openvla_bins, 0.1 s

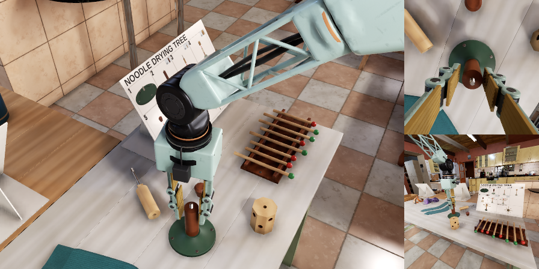R -26 179 916, 0 74 67, 96 18 -20, 45. Camera 856, 0 -74 -67

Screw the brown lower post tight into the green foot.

128 128 128 128 114 114 27
